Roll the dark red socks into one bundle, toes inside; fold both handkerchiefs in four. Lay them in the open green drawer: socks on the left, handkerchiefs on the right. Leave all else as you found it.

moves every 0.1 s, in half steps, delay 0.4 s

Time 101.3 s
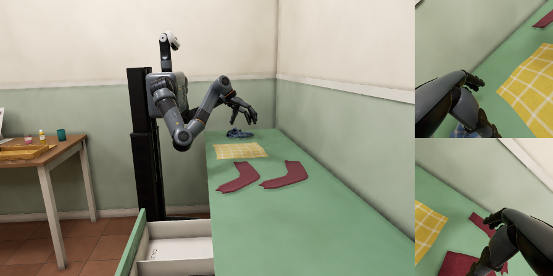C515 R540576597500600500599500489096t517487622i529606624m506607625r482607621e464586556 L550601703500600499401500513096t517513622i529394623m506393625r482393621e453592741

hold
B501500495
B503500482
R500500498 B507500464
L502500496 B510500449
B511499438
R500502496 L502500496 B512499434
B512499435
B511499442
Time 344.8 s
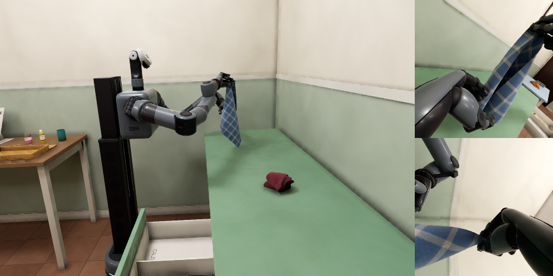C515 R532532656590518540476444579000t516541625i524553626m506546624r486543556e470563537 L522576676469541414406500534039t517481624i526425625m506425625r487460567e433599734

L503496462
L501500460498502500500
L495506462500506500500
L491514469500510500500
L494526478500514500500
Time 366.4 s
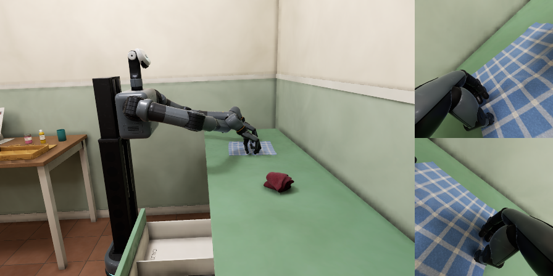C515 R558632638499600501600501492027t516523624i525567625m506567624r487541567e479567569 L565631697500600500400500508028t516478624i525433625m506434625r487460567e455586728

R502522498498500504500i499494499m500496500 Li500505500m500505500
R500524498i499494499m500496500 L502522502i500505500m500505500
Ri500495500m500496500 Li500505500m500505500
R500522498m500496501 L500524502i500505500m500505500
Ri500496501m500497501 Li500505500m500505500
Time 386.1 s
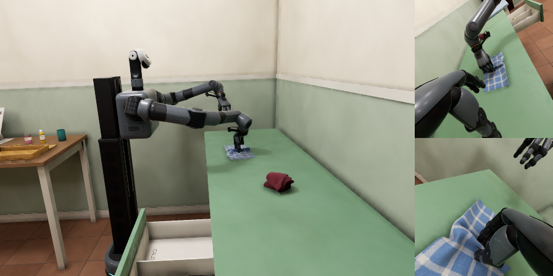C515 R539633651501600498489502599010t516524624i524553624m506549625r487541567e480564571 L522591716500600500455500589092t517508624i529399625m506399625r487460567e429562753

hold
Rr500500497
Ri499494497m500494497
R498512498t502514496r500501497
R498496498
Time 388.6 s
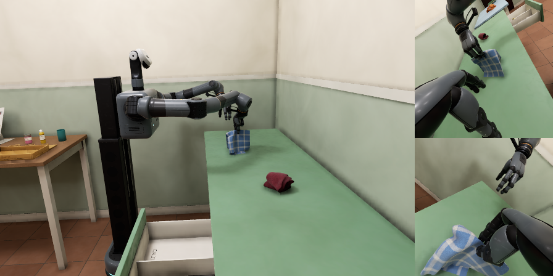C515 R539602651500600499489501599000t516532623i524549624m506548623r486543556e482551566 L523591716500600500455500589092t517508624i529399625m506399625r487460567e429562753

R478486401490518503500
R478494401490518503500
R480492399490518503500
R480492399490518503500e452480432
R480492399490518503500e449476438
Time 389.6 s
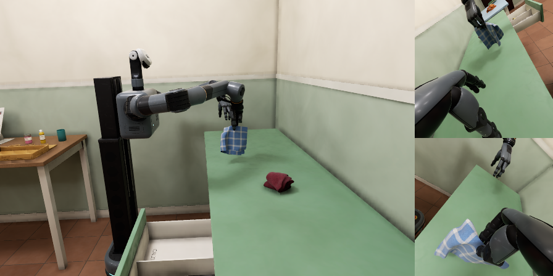C515 R529587602495599484519516597000t516532623i524549624m506548623r486543556e464536528 L522591716500600500455500589092t517508624i529399625m506399625r487460567e429560753

R487494441494512502500
R493494458494508502500e477488488
R496498474496504502500e485488493
R497498486498502500500
hold
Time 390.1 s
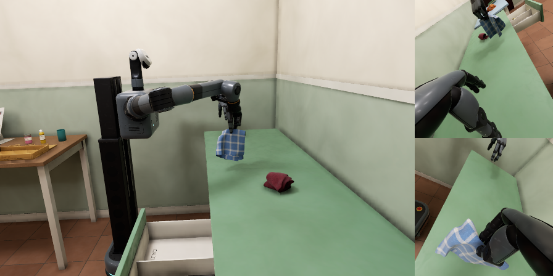C515 R524585578491597478534524591000t516532623i524549624m506548624r486543556e450534516 L522591716500600500455500589092t517508624i529399625m506399625r487460567e429561753

R500500500
hold
hold
hold
hold
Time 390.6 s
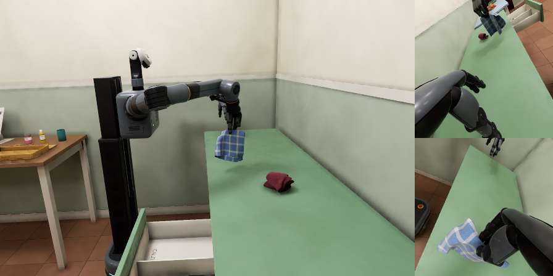C515 R522584573490597476537526589000t516532623i524549624m506548623r486543556e446531514 L522591716500600500455500589092t517508624i529399625m506399625r487460567e429560753

hold
hold
hold
hold
hold
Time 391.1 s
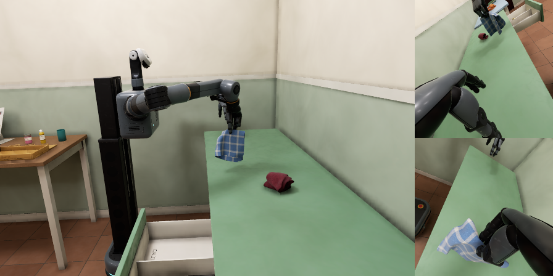C515 R523584573490597476536526589000t516532623i524549624m506548623r486543556e446532514 L522591716500600500455500589092t517508624i529399625m506399625r487460567e429560753

hold
hold
hold
hold
hold
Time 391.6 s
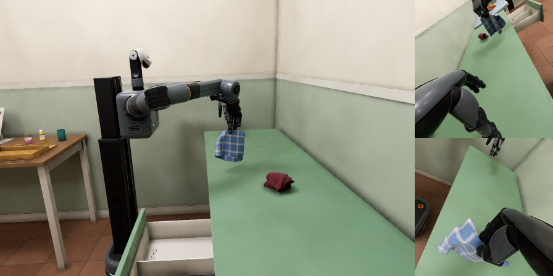C515 R523584573490597476536526589000t516532623i524549624m506548623r486543556e446532514 L522591716500600500455500589092t517508624i529399625m506399625r487460567e429560753

B500500494
B500500484
B500500470
R500500496 L500498496 B500500459
R500500494 L502498494 B500500449
B500500441
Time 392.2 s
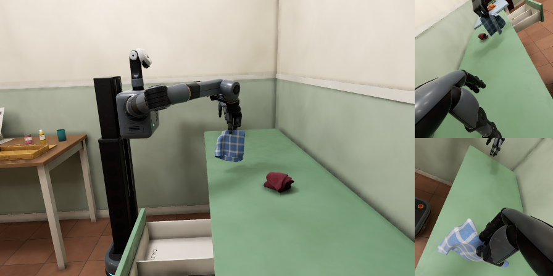C515 R522584573490597476537526589000t516532623i524549624m506548623r486543556e446532514 L523591716500600500455500590092t517508624i529399625m506399625r487460567e429560753

R498500498 B500500435
B500500430
B500500425
R498500498 B500500423
L500500498 B500500422
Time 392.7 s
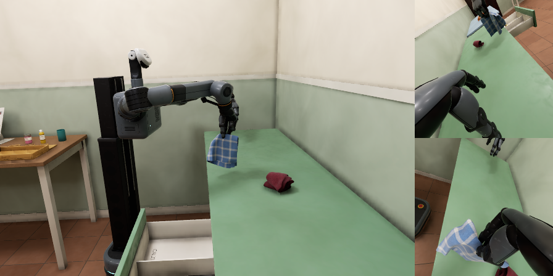C515 R511584551486597478551526582000t516532623i524549624m506548624r486543556e426532506 L535591692500600500471500596092t517508624i529399625m506399625r487460567e449560745

B500500424
B500500428
B500500434
B500500441
B500500449
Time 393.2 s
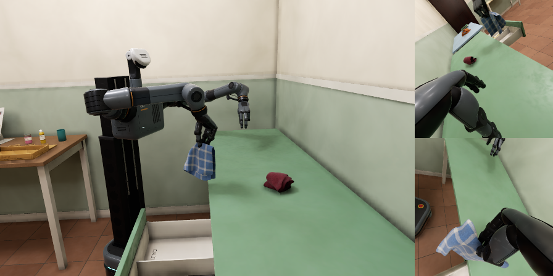C515 R484584519481597483572526565000t516532623i524549624m506548624r486543556e390532500 L547591648500600500498500600092t517508624i529399625m506399625r487460567e479560723

R502498502 L498500502 B500500459
L500500504 B500500470
B500500482
R502500502 B501500493
L500500504 B506500495
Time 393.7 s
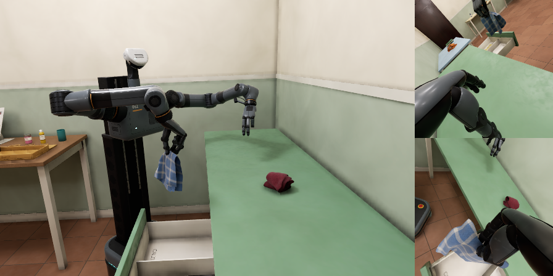C515 R455584499477597488585526545000t516533623i524549624m506548624r486543556e359532503 L547591609500600500523500597092t517508624i529399625m506399625r487460567e499561698

R502500502 B516500489
B528499479
R503506492 B538499470
L503504490 B547498463
B555498459
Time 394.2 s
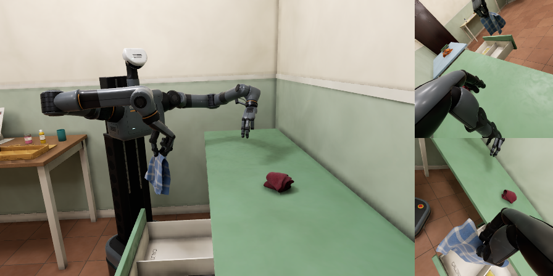C515 R447584495476597489588526540000t516533623i524549624m506548624r486543556e351532504 L546591598500600500529500596092t517508624i529399625m506399625r487460567e504560690

B560497455
R500500498 B563497454
L500500496 B564497453
B564497454
B560497455
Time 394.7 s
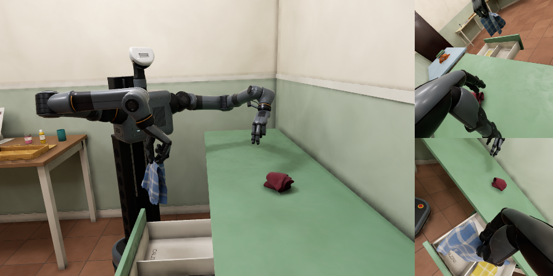C515 R446584472475597492592526529000t516533623i524549624m506548624r486543556e352532493 L556591563500600500540500592092t517508624i529399625m506399625r487460567e525560660

B554498460
B547498467
B538499473
B527499480
L499496508 B517500489
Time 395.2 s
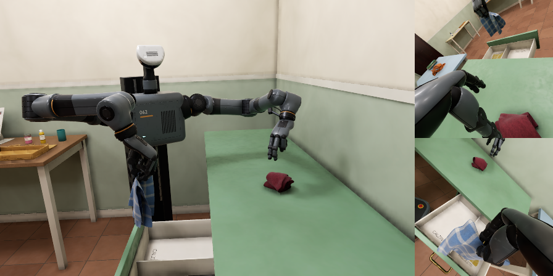C515 R440584438474597497596526512000t516533623i524549624m506548624r486543556e351532476 L564592507500600500556500583092t517508624i529399625m506399625r487460567e551560608

R500496506
hold
L500498506
hold
hold
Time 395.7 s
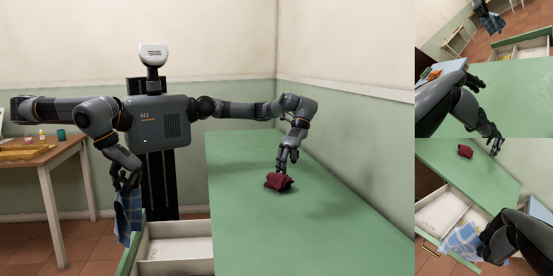C515 R434584420474597500597526503000t516533623i524549624m506548624r486543556e349532466 L565592477500600500564500577092t517508624i529399625m506399625r487460567e561560579

hold
hold
hold
hold
hold
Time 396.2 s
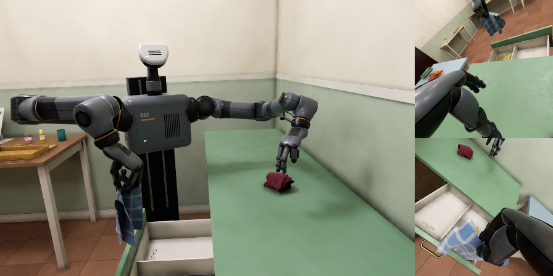C515 R434584420474597499597526503000t516533623i524549624m506548624r486543556e349532466 L565591478500600500564500577092t517508624i529399625m506399625r487460567e561560579

hold
hold
hold
hold
hold
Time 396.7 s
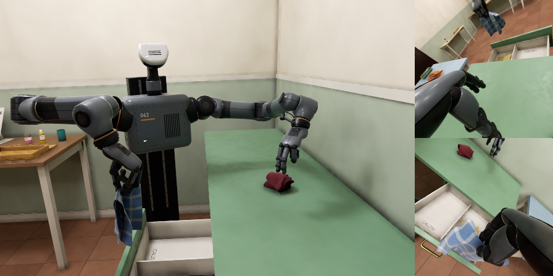C515 R434584420474597499597526503000t516533623i524549624m506548624r486543556e349532466 L565591478500600500564500577092t517508624i529399625m506399625r487460567e561560579

hold
hold
hold
hold
hold
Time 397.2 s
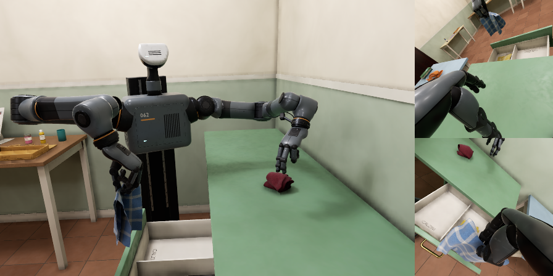C515 R434584420474597499597526503000t516533623i524549624m506548624r486543556e349532466 L565591478500600500564500577092t517508624i529399625m506399625r487460567e561560579

hold
hold
R508518495 L505500518500506500500
R515538491 L513502535500510500500
R525558488 L520506553500516500500
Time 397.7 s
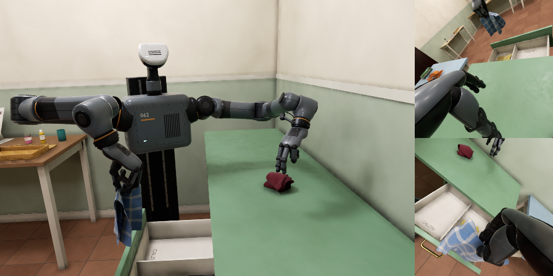C515 R434584420474597499597526503000t516533623i524549624m506548624r486543556e349532466 L565591478500600500564500577092t517508624i529399625m506399625r487460567e561560579

R531570483 L525506564502520500500
R531586483 L530508576502524500500
R525594486 L533508582502526500500
R511598491e519530486 L530506578502522500500
R500600496 L523504566502520500500
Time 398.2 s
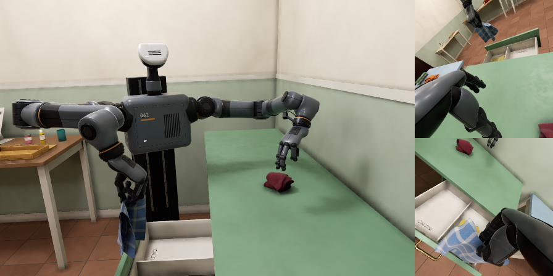C515 R438594418474596500596526503000t516533623i524549624m506548624r486543556e352535464 L568592487500600499571500571092t517508624i529399625m506399625r487460567e561559584

R494598498500502498500 L518504549502516502500
R494598498 L513502533502510502500
R502590498498500502500 L505502516
R516576501498500504500
R538562501499500508500 L500500502
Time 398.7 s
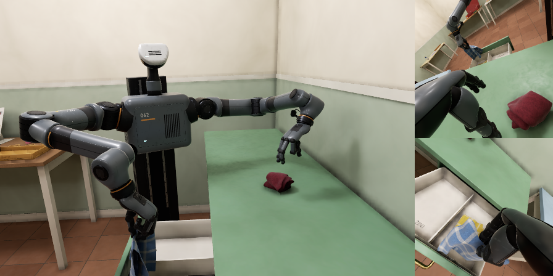C515 R442620416473596500596527503000t516533623i524549624m506548624r486543556e358544459 L576594506500600499584500555092t517508624i529399625m506399625r487460567e558557594

R554554502499500510500 L502500502
R564548501499500510500e577528482
R566546503499500508500e579524486
R566546503498500506500
R562546501498500504500
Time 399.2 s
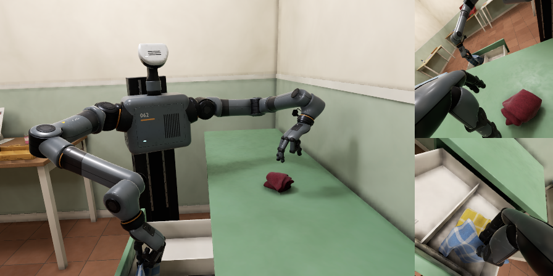C515 R446641416469595500595531503000t516533623i524549624m506548624r486543556e365555456 L576594509500600500585500552092t517508624i529399625m506399625r487460567e558557595

R556546501
R548546502
R542548501
R536548501500500498500
R526544502500500496500
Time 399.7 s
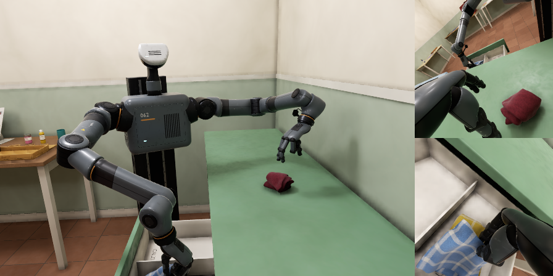C515 R464654416463593500593537503000t516533623i524549624m506548624r486543556e387564453 L577594509500600500585500552092t517508624i529399625m506399625r487460567e558557595

R518534501498500494500t502513497
R508520499t502508498i500498499m500501499r500499502
R502506500500500498500t502500500i501510501m500512501r500497506
Rt501493501i501513500m500516501r500499507
Rt501491501i502516501m500517501r500499508
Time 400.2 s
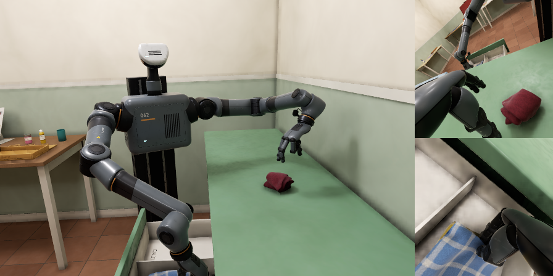C515 R474667416464593500593536503000t516533623i524549624m506548624r486543556e401573457 L577594509500600500585500552092t517508624i529399625m506399625r487460567e558557595

R500500500t500493501i501512500
Rm500505500
hold
hold
hold
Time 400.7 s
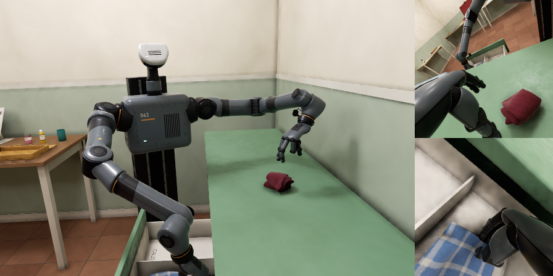C515 R474669416465594499594535503021t517527623i525564625m506565625r487541565e402575458 L577594509500600500585500552092t517508624i529399625m506399625r487460567e558557595

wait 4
R500478500
R500454500t500498500i500502500m500502500e479470488
R498434500500500498500t500497500i500503500m500503500e470458482
R492424501500500498500e461452483
R482410501500500494500
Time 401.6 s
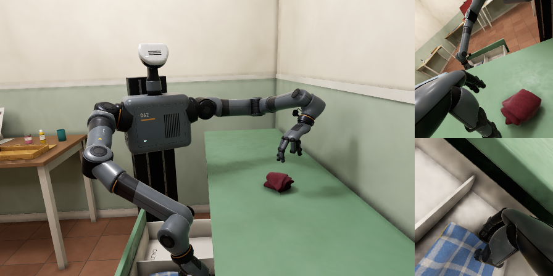C515 R474668416465594499594535503027t517525624i525568625m506568625r487540566e402575458 L577594509500600500585500552092t517508624i529399625m506399625r487460567e558557595

R472402502501500490500
R466398503501500488500
R464396503501500488500
R460396503503500486500e426448506
R454402502503500488500t500498500i500502500m500502500
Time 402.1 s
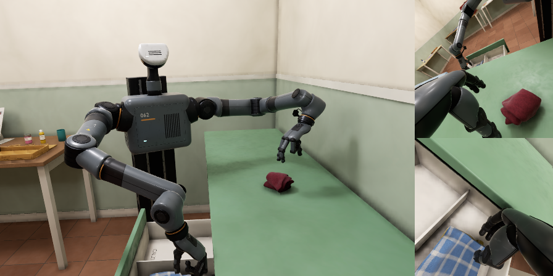C515 R472648416469595498595531502032t517523624i526571625m506571625r487540566e392564453 L577594509500600500585500552092t517508624i529399625m506399625r487460567e558557595

R440412499501504492500t500494500i501506500m500506500
R425426496502508496500
R413440491502510500500
R405452490502512504500
R401462490502512506500e439462537
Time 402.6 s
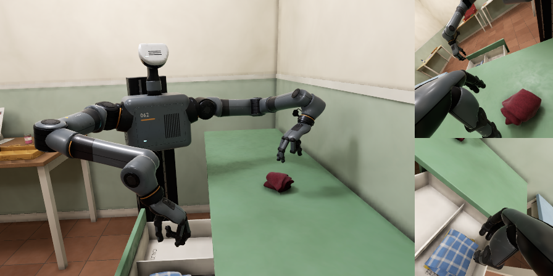C515 R461620417481598499598519502034t517522624i526572625m506572625r487540566e371551454 L577594509500600500585500552092t517508624i529399625m506399625r487460567e558557595

R399464488502512506500
R399464488502512504500
R399466490502512504500
R401464488500512506500
R407466490500512506500
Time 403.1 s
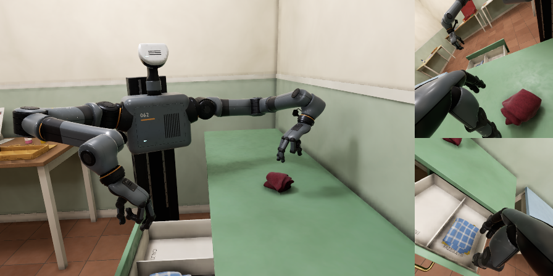C515 R436606415480598501598520491044t517517624i526577625m506577625r487540566e352541463 L577594509500600500585500552092t517508624i529399625m506399625r487460567e558557595

R421470490502510504500
R435476493502508504500
R451484494
R470490496500504502500
R484494497
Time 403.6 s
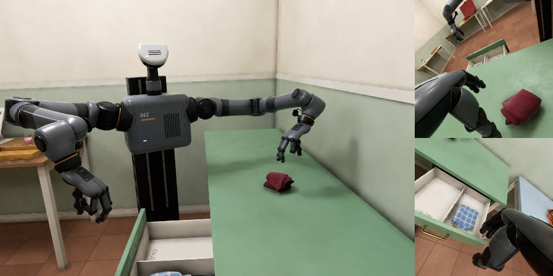C515 R410596412477597504595524480044t517517624i526577625m506577625r487540566e338534475 L577594509500600500585500552092t517508624i529399625m506399625r487460567e558557595

hold
hold
hold
L493514509
L487528517500496500500e490504527
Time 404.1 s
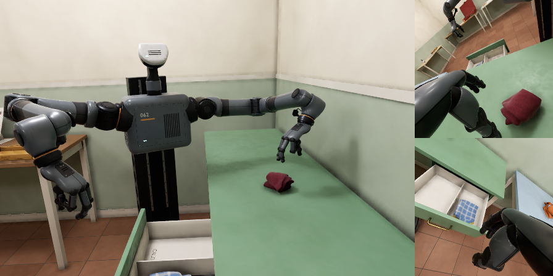C515 R400593411475597506594525477044t517517624i526577625m506577625r487540566e334531481 L577594509500600500585500552092t517508624i529399625m506399625r487460567e558557595

L482542526498492498500
L476552530500490498500
L473560532500488500500
L475564532500488500500
L482562526e479522532
L489558515500496500500e487514517
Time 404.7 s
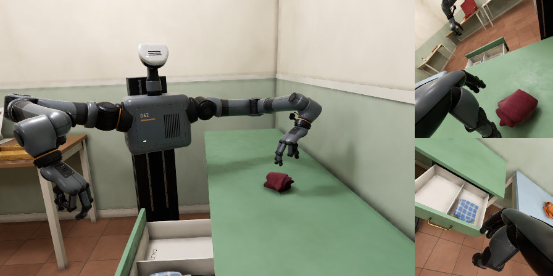C515 R400593411475597506594525477044t517517624i526577625m506577625r487540566e334532481 L574600513500600500583500555092t517508624i529399625m506399625r487460567e556559601

L495556506e493514507
L498554502e496516500
L500546500e500512496
L500534500
R500498500 L500516500
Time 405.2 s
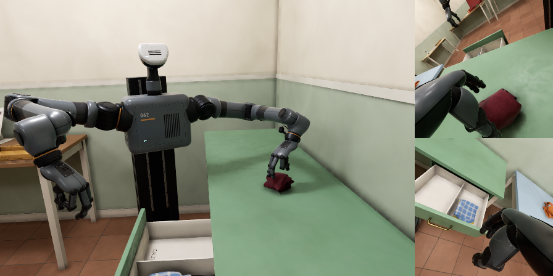C515 R400593411475597506594525477044t517517624i526577625m506577625r487540566e334531480 L569617520501600500579499562092t517508624i529399625m506399625r487460567e550566610

L500504500
hold
hold
Lt500497500i500502500m500502500
Lt500491500i499507500m500508500
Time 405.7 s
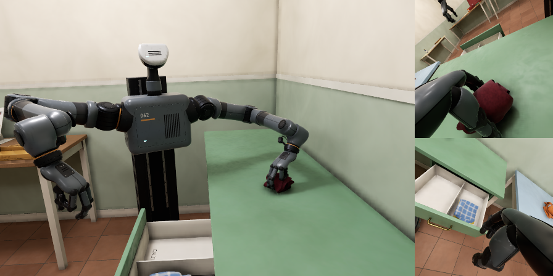C515 R400593411475597506594525477044t517517624i526577625m506577625r487540566e334532481 L569627520501600500578499562092t517508624i529399625m506399625r487460567e549569610

Lt500488500i499511500m500512500
Lt500489500i499510500m500512500
Lt500489500i499509500m500512500
Lt500488500i499509500m500512500
Lt500489500i499509500m500512500
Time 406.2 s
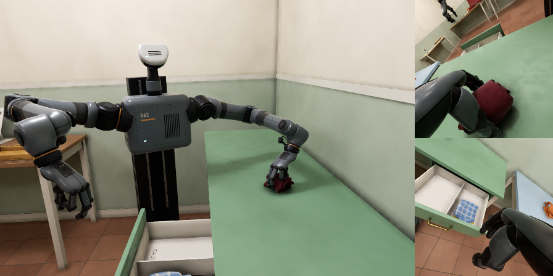C515 R400593411475597506594525477044t517517624i526577625m506577625r487540566e334532481 L569628520501600500578499562080t517501624i528405625m506404625r487460567e549569610

Lt500490500i499509500m500512500
Lt500491500i499511500m500511500
Lt500491500i499506500m500506500
Lt500497499i499507499m500504499
Lt500496499
